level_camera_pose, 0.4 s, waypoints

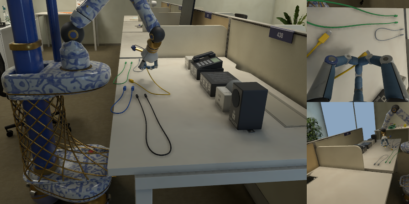R -45 378 1443, -25 79 56, 66 -28 70, 2, tips 0 -6 132, 7 5 130, -9 8 132. Base. Camera 1195, 0 37 93, 100 0 0
R489594611475579556566472570002t500500500i500500500m500500500 B500500500

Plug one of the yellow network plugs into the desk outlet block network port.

R495593620488576563584474547000t500507495i495496496m507494494
